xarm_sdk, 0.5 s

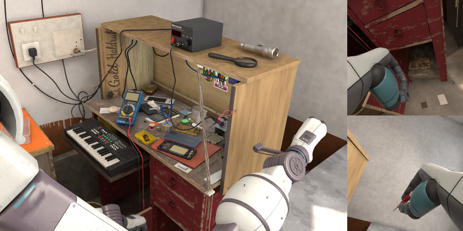R 979 -311 1024, 82 22 -52, 56 -14 82, 0, tips 22 43 153, 24 70 155, 9 56 79. L 563 78 491, 5 -9 -100, -89 -45 0, 0, tips 24 -50 132, 28 -66 135, 9 -55 84. Base. Camera 19 -733 1592, 58 66 -47, 76 -65 3
right.set_servo_cartesian([979.1, -311.4, 1024.0, 122.5, -13.7, 96.3])
right.set_gripper_position(0)
right.move_thumb(21.9, 43.0, 152.9)
right.move_index(24.3, 70.0, 155.0)
right.move_middle(8.8, 55.7, 78.7)
left.set_servo_cartesian([563.0, 78.2, 490.6, -179.9, -5.6, -63.2])
left.set_gripper_position(0)
left.move_thumb(24.2, -49.7, 132.3)
left.move_index(27.8, -66.0, 134.5)
left.move_middle(8.8, -54.9, 83.5)
base.move(0.0, 0.0, 0.0)

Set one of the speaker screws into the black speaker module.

right.set_servo_cartesian([904.5, -302.3, 1018.0, 122.2, -14.1, 99.5])
right.move_thumb(23.3, 52.0, 150.2)
right.move_index(25.7, 62.1, 152.7)
left.set_servo_cartesian([565.3, 75.2, 550.9, -179.8, -5.6, -65.8])
left.move_thumb(24.4, -51.4, 131.4)
left.move_index(27.8, -64.3, 133.6)
left.move_middle(8.8, -54.8, 84.1)
